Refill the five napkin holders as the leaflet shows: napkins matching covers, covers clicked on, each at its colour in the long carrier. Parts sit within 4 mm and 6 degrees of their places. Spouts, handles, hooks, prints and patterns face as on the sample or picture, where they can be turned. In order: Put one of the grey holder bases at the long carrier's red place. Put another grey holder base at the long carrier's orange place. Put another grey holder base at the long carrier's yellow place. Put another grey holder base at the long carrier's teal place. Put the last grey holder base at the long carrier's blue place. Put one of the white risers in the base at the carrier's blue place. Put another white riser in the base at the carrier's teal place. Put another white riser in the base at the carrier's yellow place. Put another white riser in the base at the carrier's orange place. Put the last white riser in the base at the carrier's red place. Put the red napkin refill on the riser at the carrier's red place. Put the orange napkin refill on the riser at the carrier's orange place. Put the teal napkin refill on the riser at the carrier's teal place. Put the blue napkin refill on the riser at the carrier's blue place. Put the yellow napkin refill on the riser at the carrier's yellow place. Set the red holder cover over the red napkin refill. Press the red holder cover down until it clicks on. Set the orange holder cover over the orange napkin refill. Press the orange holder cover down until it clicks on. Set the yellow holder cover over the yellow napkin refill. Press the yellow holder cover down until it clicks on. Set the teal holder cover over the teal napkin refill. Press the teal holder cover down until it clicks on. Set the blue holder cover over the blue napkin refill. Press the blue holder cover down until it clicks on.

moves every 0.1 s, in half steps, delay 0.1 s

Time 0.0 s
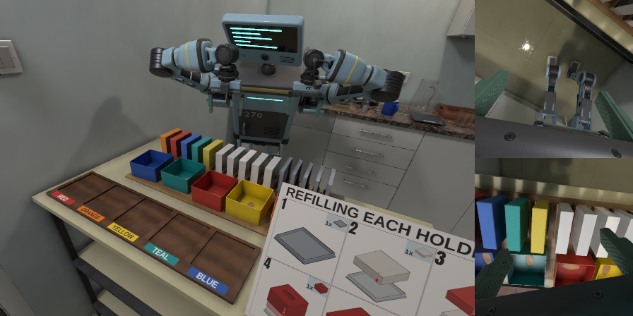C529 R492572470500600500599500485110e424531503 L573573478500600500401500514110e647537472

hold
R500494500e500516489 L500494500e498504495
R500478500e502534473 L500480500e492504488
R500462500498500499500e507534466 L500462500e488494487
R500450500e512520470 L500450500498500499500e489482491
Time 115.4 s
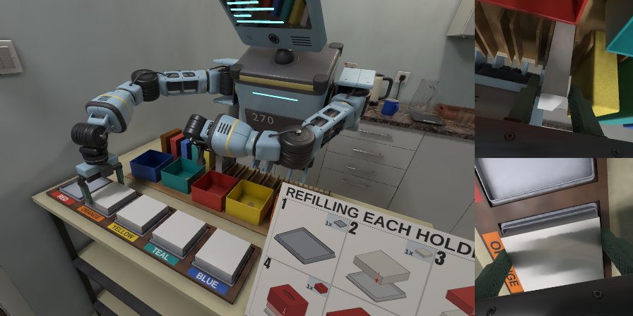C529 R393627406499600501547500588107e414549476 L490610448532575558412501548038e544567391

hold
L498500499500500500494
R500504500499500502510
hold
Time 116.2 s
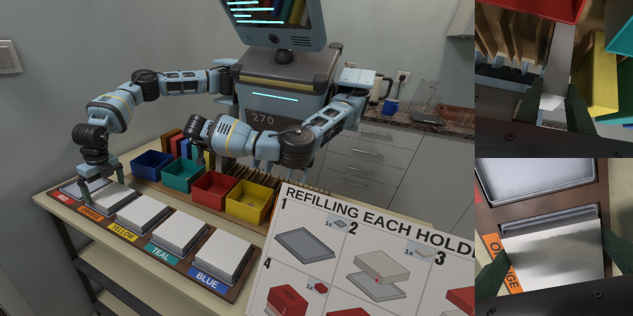C529 R393628407498600501547500588110e414549477 L489610448532575558412502548028e544567391

R500498500e501492498 L503468499
R500488500 L500442500
R501474498 L500418500
R502454501 L502400501e495444491
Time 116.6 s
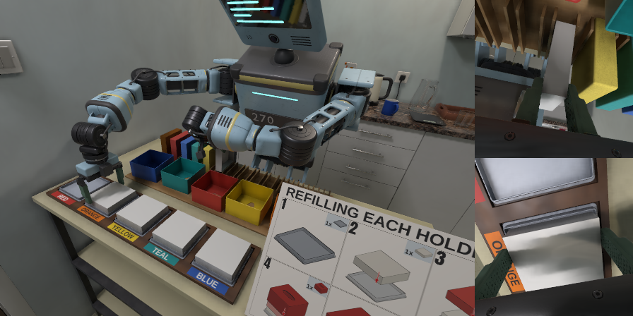C529 R393626406498600501547500588110e414548477 L490601448532575558412501547028e544564390

R500434500 L501392496502500501500
R500420500 L499402482501498507500
R503414499 L495420464500496515500
R521412496496496494500 L490444438498496525500
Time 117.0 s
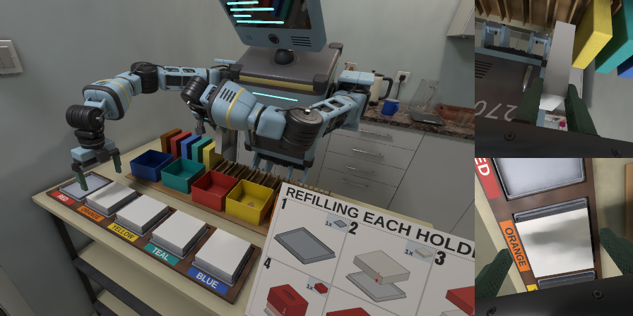C529 R393611407498600500547501588110e413542479 L489579446528576558411498546028e544552388

R542414493492490488500 L485460419497494533500
R567420490485486483500e495468528 L485470410498492538500
R585424487479482477500 L484472407500492539500
R594426486478480474500 L482478406500490539500e557496460
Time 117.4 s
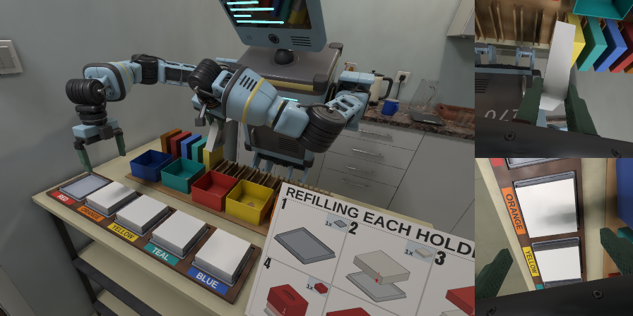C529 R404593405508599492540504592110e413535484 L486570428506581558413476542028e553548380

R594428486478480474500 L482484406498490538500
R596434487476480473500 L482490405495490539500
R598440486476480473500 L482496405497492540500
R598448488478480474500 L484498407498492538500
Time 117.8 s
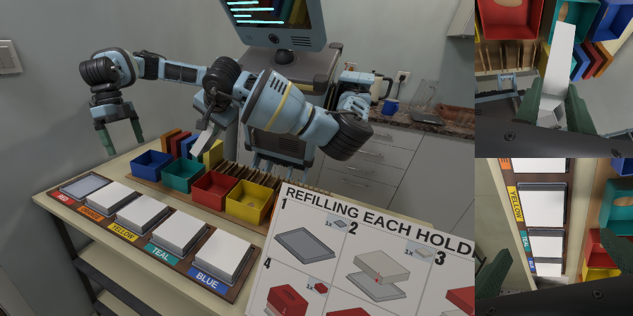C529 R424579402529593478527514595110e412533490 L482567408479580556420453537028e565549372

R598454488478478474500 L483498409497490535500
R596460487478478474500e499504504 L486496417497490533500
R591466487477480476500 L487494430497492529500
R580482485479482478500 L492494451498496521500
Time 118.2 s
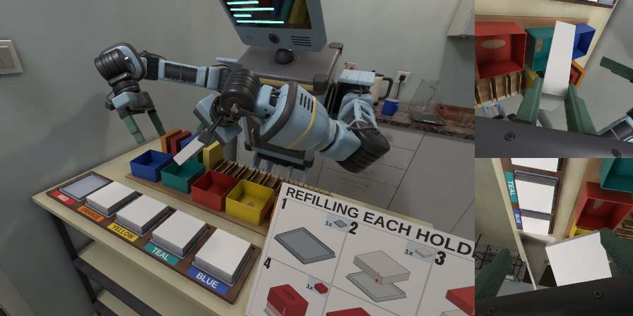C529 R445569399549582470516526595110e411534491 L479567389455573552433434534028e574555368

R564504485484486481500 L494494472499498513500
R544514487488490487500 L496498488
R526518489492494493500
hold
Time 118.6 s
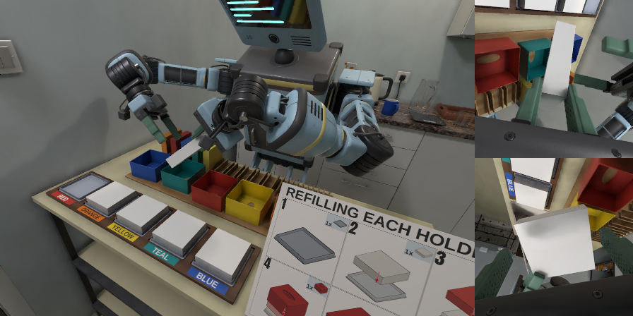C529 R457569396561572466510535593110e411538490 L478566384449569551438429534028e576557367

R503504497499498497500
hold
hold
R505506498506498502500
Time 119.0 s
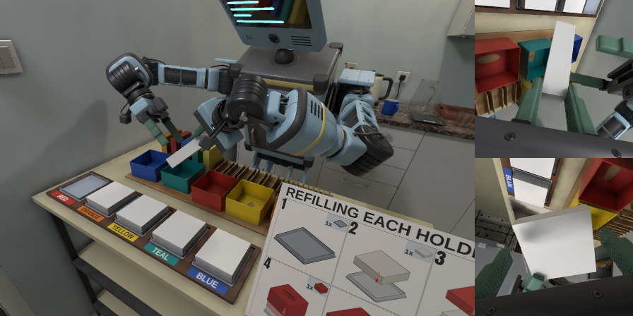C529 R458570395562571466510536593110e411539489 L478566384449569551438429534028e576557367

R511514494509496504500
R515516491509496504500
R515516491507496503500
R514516493506496502500
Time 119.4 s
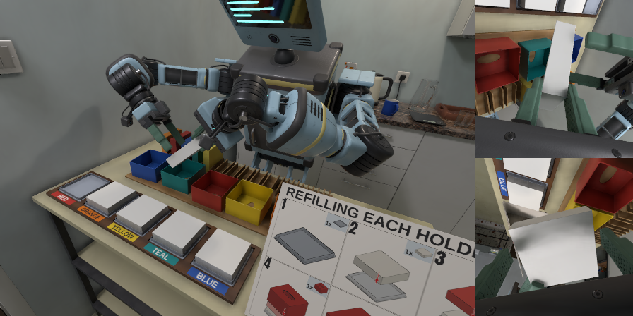C529 R461573394561574472507530595110e412539485 L478566384449569551438429534028e576556367

R513516494
R507512499
R504506501498502499500
R502506501494506498500
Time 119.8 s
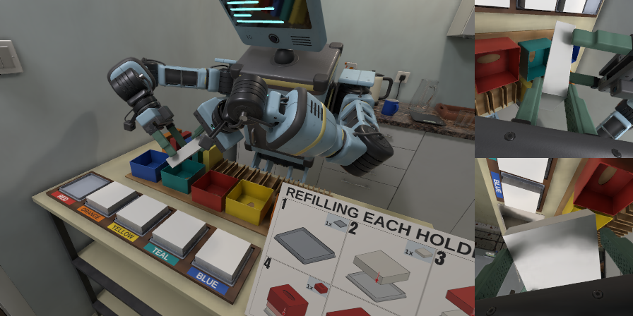C529 R463576393561575474505529596110e413539482 L478566384449569551438429534028e576556367

R504506500490508498500
R508508497492506499500
R509508495496502499500
hold
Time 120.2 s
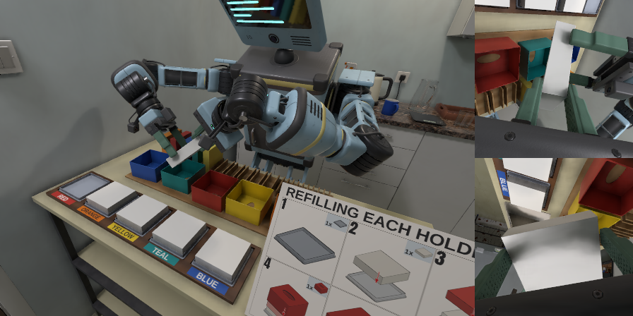C529 R464577392561572468510534594110e412541485 L478566384449569551438429534028e576556368

hold
R500498500500500500494
hold
R500500500
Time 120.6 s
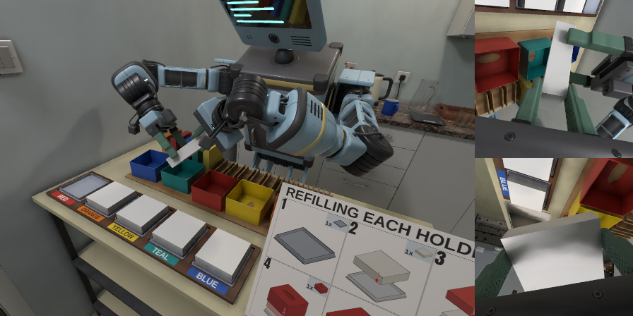C529 R464578392561572467510534594107e412541485 L478566384449569551438429533028e576557367

hold
R500500500500500500496
hold
hold
L500500500500498500510
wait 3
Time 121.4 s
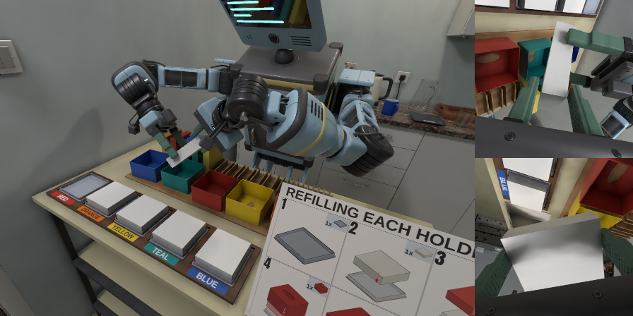C529 R464578392561572468510534594107e412541485 L478566384449569551437429533038e577557367

L503496497
L510488491
L518474481e516480493
L528462473
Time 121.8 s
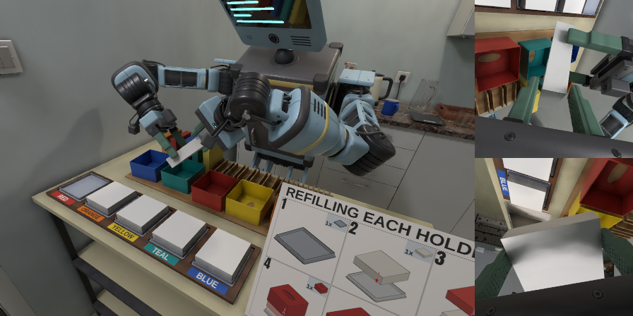C529 R464578392561572467510534594107e412541485 L479564383449569551437429533038e577556367

L529460471
L522470477500502500500
R496502500499498502500 L513482488
R490502504497492503500
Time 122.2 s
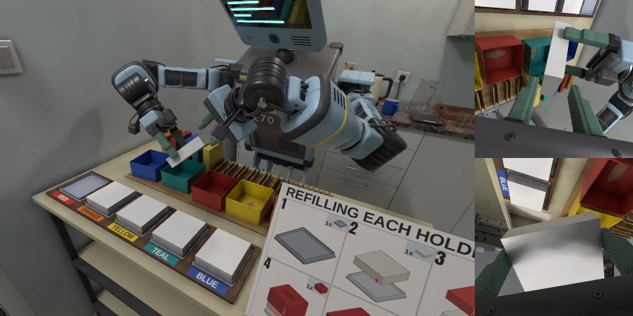C529 R464578392561572468510534594107e412541485 L485557377449569551438429533038e580551366

R477504508494484504500
R465506512493474506500
R455508516490468509500
R450508517489464511500
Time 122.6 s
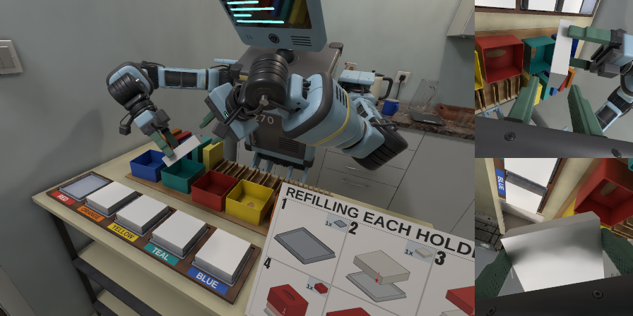C529 R459579394563573473494538592107e412542485 L485556377449569551438429533038e581551366

R448508518489464511500 L500500500
R450508517489464511500e502496494
R450510517489464511500
R448508516489464511500
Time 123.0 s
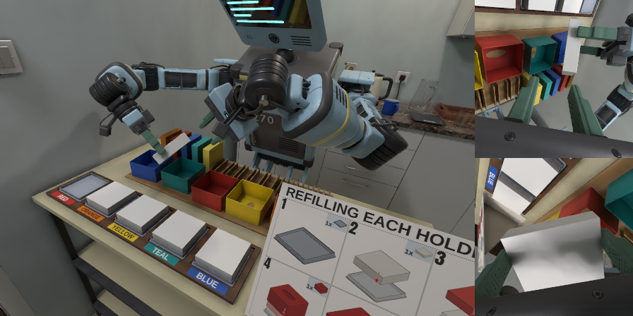C529 R447580398562576484467544584107e412543484 L485556377449569551438429533038e581551366

R446510517489464511500
R448508518489464511500
R448508516489462511500
R448510516487462510500
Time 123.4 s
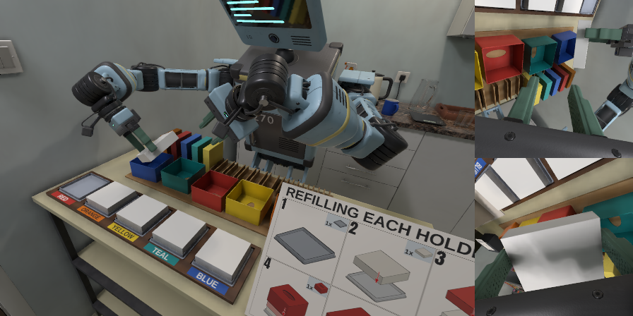C529 R436582402559580494443547568107e413543482 L485556377449569551438429533038e581551366

R448510516487464510500
R446510517488464513500
R446508515488464513500
R446510515489464511500
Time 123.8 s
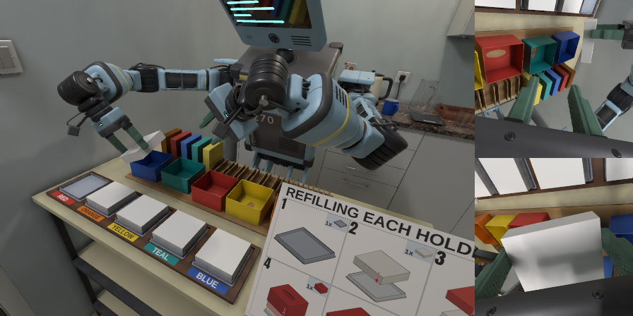C529 R424584405553585503424547545107e413544479 L485556377449569551438429533038e581551366

R446514515489464511500
R445520514489464511500
R445522514489464511500
R446524515489462511500
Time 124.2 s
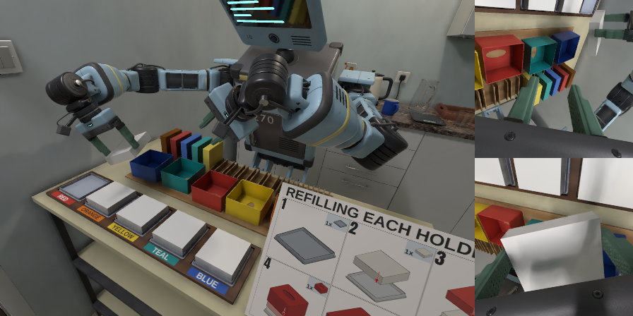C529 R413587409545589509412543519107e414544476 L485556377449569551438429533038e581551366

R446524515487462512500
R445524514487464512500
R445522514489464511500
R445522514489464511500
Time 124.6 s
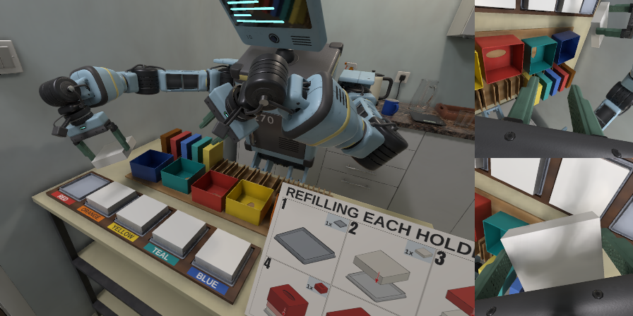C529 R401592412535593512407536490107e415544475 L485556377449569551438429533038e581551366

R445524512489464511500
R445524512489464511500
R445522512488462513500
R444522512487462512500
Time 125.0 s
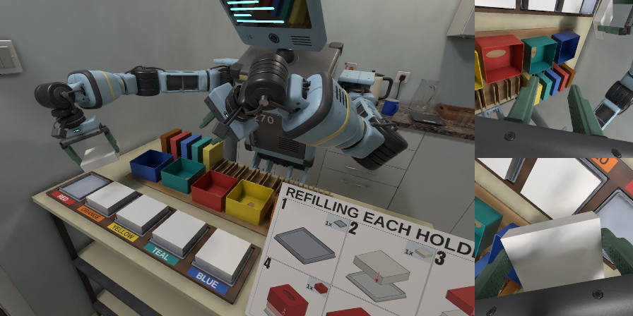C529 R389597415524596513411527462107e415545474 L485556377449569551438429533038e581551366

R444522512487464510500
R445522512489464511500
R448526511489464511500
R453532509489464511500
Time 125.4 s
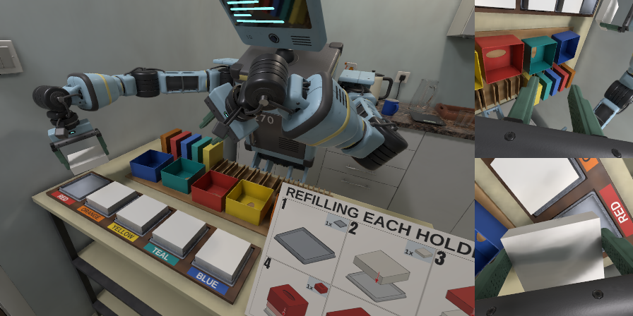C529 R377602418513599509424516437107e415547475 L485556377449569551438429533038e581551366

R465544507489464511500
R480560503487464512500
R489566500487466510500e490518530
R494558498491472507500e496516520
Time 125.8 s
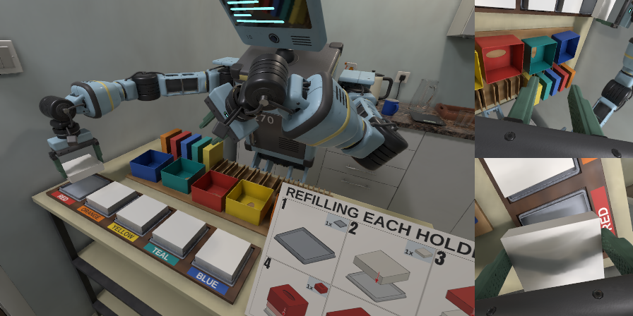C529 R371613419504600503443505418107e414551479 L485556377449569551438429533038e581551366

R499540497493482506500
R501522498497492503500
R500508500
R500502500500498500500
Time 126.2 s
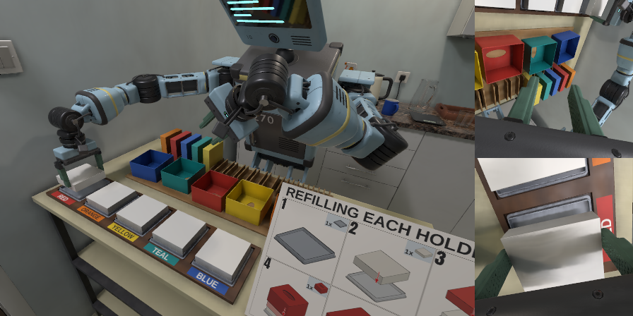C529 R370621419500600499452500412107e413553482 L485556377449569551438429533038e581551366

hold
hold
hold
R505508498
R508516497503502499500
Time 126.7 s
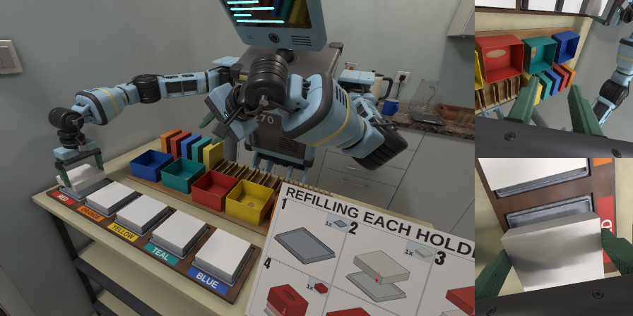C529 R370621419500600499453500412107e413554482 L485556377449569551438429533038e581551366

R506522496
R503522497503500499500
R502522501
R500518500
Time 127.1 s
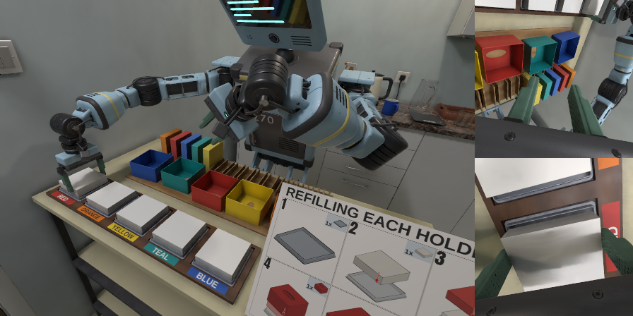C529 R371625418501600501453502412107e414556480 L485556377449569551438429533038e581551366

R500510500
R501504498
hold
R500504500501500498510
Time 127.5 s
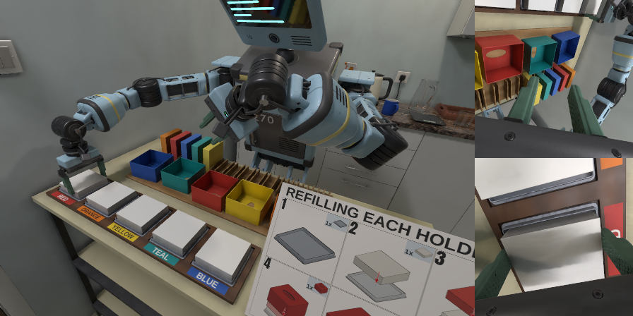C529 R371627418500600501452501412107e414557479 L485556377449569551438429533038e581551366

hold
R502500501
R502486501
R499474502
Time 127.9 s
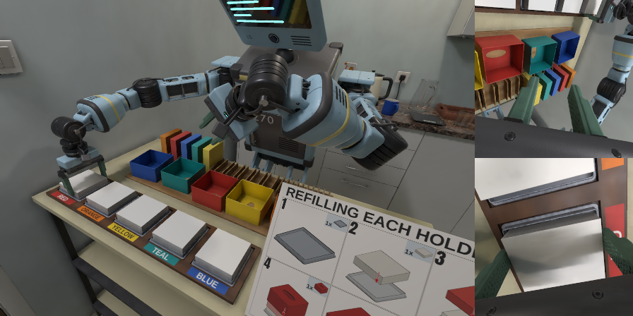C529 R372627418501600502453502412110e414557479 L485556377449569551438429533038e581551366

R498452499
R501432498
R500412500499500502500
R499404502
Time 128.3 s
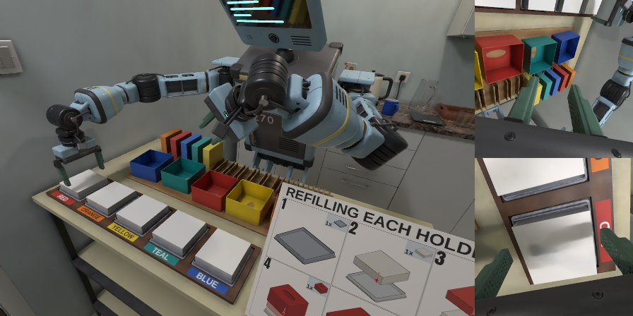C529 R372616418501600501452502412110e413553481 L485556377449569551438429533038e581551366

R499406502 L500500500
R500420500497500501500
R498448499
R500476500500500500500
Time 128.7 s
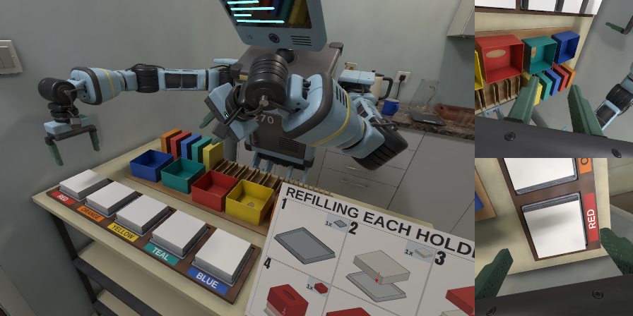C529 R371597418500600500452500412110e412545483 L485556377449569551438429533038e581551366

hold
hold
R500500500
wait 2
B498503500
